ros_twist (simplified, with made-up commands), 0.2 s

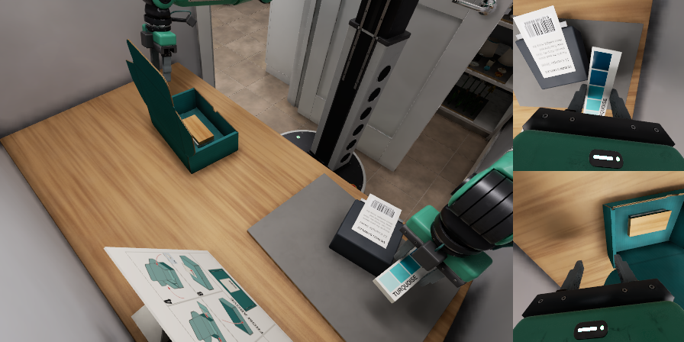R 615 -186 131, 20 14 -97, -7 99 13, 60. L 482 601 140, -1 0 -100, 4 100 0, 44. Base. Camera 849 575 642, -40 -48 -78, -81 58 6

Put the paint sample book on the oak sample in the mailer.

right_twist: {linear: {x: 0.000, y: 0.000, z: 0.000}, angular: {x: 0.00, y: 0.00, z: 0.00}}
right_gripper: {position: 0.060}
left_twist: {linear: {x: 0.046, y: -0.254, z: 0.002}, angular: {x: 0.01, y: 0.00, z: -0.68}}
left_gripper: {position: 0.035}
cmd_vel: {linear: {x: 0.000, y: 0.000}, angular: {z: 0.00}}
